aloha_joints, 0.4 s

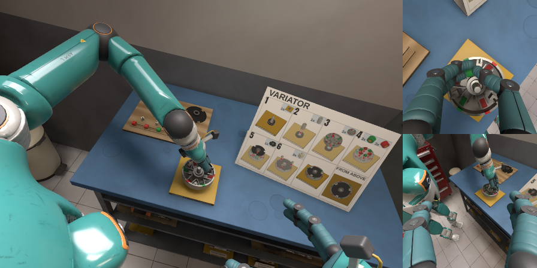R joints 64 52 -16 99 125 -90 50, 403 -97 330, -25 83 -50, 97 25 -5, 126, tips 0 -75 146, 12 74 147, -12 74 147. L joints 85 70 -84 123 -121 65 -11, 476 198 77, 44 -5 -90, -3 -100 3, 2, tips 0 12 145, 12 -2 144, -12 -12 147. Torso joints 480. Base. Camera 217 -133 687, 37 55 -75, 90 -41 14
[1.476, 1.220, -1.459, 2.146, -2.108, 1.142, -0.185, 0.01, 0.000, 0.012, 0.145, 0.012, -0.002, 0.144, -0.012, -0.012, 0.147, 1.109, 0.905, -0.278, 1.727, 2.179, -1.572, 0.879, 1.00, 0.000, -0.075, 0.146, 0.012, 0.074, 0.147, -0.012, 0.074, 0.147, 0.480, 0.000, 0.000, 0.000]

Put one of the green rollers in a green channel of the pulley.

[1.556, 1.102, -1.518, 2.074, -2.047, 1.304, -0.214, 0.00, 0.000, 0.007, 0.142, 0.012, -0.002, 0.144, -0.012, -0.003, 0.143, 1.106, 0.904, -0.280, 1.725, 2.178, -1.572, 0.876, 1.00, 0.000, -0.075, 0.146, 0.012, 0.074, 0.147, -0.012, 0.074, 0.147, 0.480, 0.000, 0.000, 0.000]
